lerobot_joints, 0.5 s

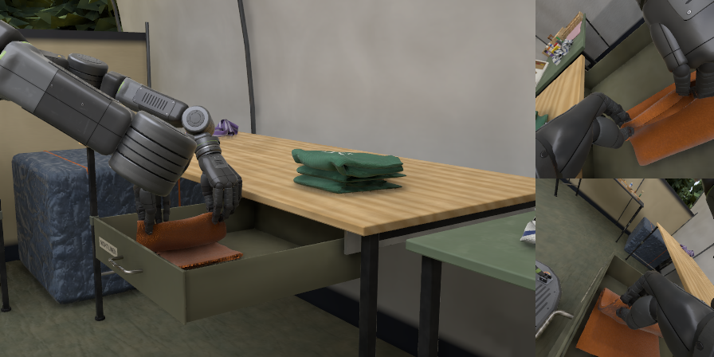R joints 56 40 -76 107 79 -47 -31, 385 -30 735, 0 12 -99, 6 99 12, 0, tips 15 35 124, 21 49 125, 4 50 127, -13 48 122, -28 49 109. L joints 85 11 -106 58 119 -45 -52, 550 -29 735, -1 6 -100, -8 99 6, 0, tips 18 -39 124, 23 -56 126, 5 -53 126, -13 -47 122, -28 -49 109. Torso joints 233. Base. Camera -80 -1216 1062, 54 83 -18, 84 -55 0
{"right_j1.pos": 56.3, "right_j2.pos": 40.2, "right_j3.pos": -76.2, "right_j4.pos": 107.0, "right_j5.pos": 79.3, "right_j6.pos": -47.1, "right_j7.pos": -31.0, "right_grip.pos": 0, "right_thumb_x.pos": 15.0, "right_thumb_y.pos": 35.3, "right_thumb_z.pos": 124.0, "right_index_x.pos": 21.0, "right_index_y.pos": 48.8, "right_index_z.pos": 125.2, "right_middle_x.pos": 4.1, "right_middle_y.pos": 49.7, "right_middle_z.pos": 126.8, "right_ring_x.pos": -13.0, "right_ring_y.pos": 47.6, "right_ring_z.pos": 122.1, "right_little_x.pos": -28.0, "right_little_y.pos": 49.1, "right_little_z.pos": 109.3, "left_j1.pos": 85.2, "left_j2.pos": 10.6, "left_j3.pos": -106.4, "left_j4.pos": 58.4, "left_j5.pos": 118.7, "left_j6.pos": -44.7, "left_j7.pos": -52.2, "left_grip.pos": 0, "left_thumb_x.pos": 18.5, "left_thumb_y.pos": -38.9, "left_thumb_z.pos": 123.9, "left_index_x.pos": 22.6, "left_index_y.pos": -55.5, "left_index_z.pos": 126.4, "left_middle_x.pos": 5.3, "left_middle_y.pos": -53.1, "left_middle_z.pos": 125.7, "left_ring_x.pos": -12.5, "left_ring_y.pos": -47.3, "left_ring_z.pos": 121.8, "left_little_x.pos": -27.6, "left_little_y.pos": -48.9, "left_little_z.pos": 109.2, "t1.pos": 233.1, "forward.pos": 0.0, "left.pos": 0.0, "turn_left.pos": 0.0}

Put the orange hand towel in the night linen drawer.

{"right_j1.pos": 52.4, "right_j2.pos": 43.5, "right_j3.pos": -75.0, "right_j4.pos": 105.4, "right_j5.pos": 85.0, "right_j6.pos": -42.8, "right_j7.pos": -40.7, "right_grip.pos": 0, "right_thumb_x.pos": 21.4, "right_thumb_y.pos": 77.5, "right_thumb_z.pos": 99.5, "right_index_x.pos": 18.2, "right_index_y.pos": 24.4, "right_index_z.pos": 112.0, "right_middle_x.pos": 5.2, "right_middle_y.pos": 34.5, "right_middle_z.pos": 118.1, "right_ring_x.pos": -12.9, "right_ring_y.pos": 48.0, "right_ring_z.pos": 121.8, "right_little_x.pos": -27.9, "right_little_y.pos": 49.8, "right_little_z.pos": 109.3, "left_j1.pos": 83.3, "left_j2.pos": 6.1, "left_j3.pos": -106.7, "left_j4.pos": 53.0, "left_j5.pos": 117.7, "left_j6.pos": -45.2, "left_j7.pos": -52.1, "left_grip.pos": 0, "left_thumb_x.pos": 21.3, "left_thumb_y.pos": -79.7, "left_thumb_z.pos": 99.7, "left_index_x.pos": 18.3, "left_index_y.pos": -28.0, "left_index_z.pos": 112.4, "left_middle_x.pos": 5.1, "left_middle_y.pos": -39.1, "left_middle_z.pos": 118.5, "left_ring_x.pos": -12.4, "left_ring_y.pos": -48.1, "left_ring_z.pos": 121.4, "left_little_x.pos": -27.7, "left_little_y.pos": -48.9, "left_little_z.pos": 109.2, "t1.pos": 233.1, "forward.pos": 0.0, "left.pos": 0.2, "turn_left.pos": 0.0}
